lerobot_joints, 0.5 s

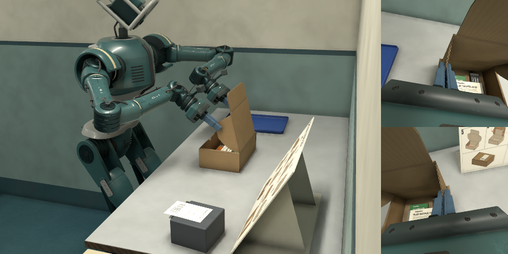R joints 67 46 -78 126 24 -77 72, 512 -129 170, 80 11 -59, 15 -99 2, 3. L joints 84 36 -97 127 26 -89 95, 491 100 171, 81 2 -59, 2 -100 -1, 2. Torso joints 379. Base. Camera 1123 -1504 699, -44 83 -33, 89 46 -3
{"right_j1.pos": 67.2, "right_j2.pos": 46.3, "right_j3.pos": -77.8, "right_j4.pos": 126.2, "right_j5.pos": 23.6, "right_j6.pos": -76.9, "right_j7.pos": 71.9, "right_grip.pos": 2, "left_j1.pos": 84.1, "left_j2.pos": 35.9, "left_j3.pos": -97.0, "left_j4.pos": 126.8, "left_j5.pos": 25.9, "left_j6.pos": -89.2, "left_j7.pos": 95.4, "left_grip.pos": 2, "t1.pos": 379.4, "forward.pos": 0.0, "left.pos": 0.0, "turn_left.pos": 0.0}

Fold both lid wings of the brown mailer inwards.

{"right_j1.pos": 60.3, "right_j2.pos": 42.4, "right_j3.pos": -81.3, "right_j4.pos": 128.7, "right_j5.pos": 3.4, "right_j6.pos": -84.6, "right_j7.pos": 84.4, "right_grip.pos": 5, "left_j1.pos": 79.0, "left_j2.pos": 28.8, "left_j3.pos": -101.5, "left_j4.pos": 126.1, "left_j5.pos": 12.3, "left_j6.pos": -101.6, "left_j7.pos": 106.8, "left_grip.pos": 4, "t1.pos": 379.4, "forward.pos": 0.1, "left.pos": 0.0, "turn_left.pos": 0.0}
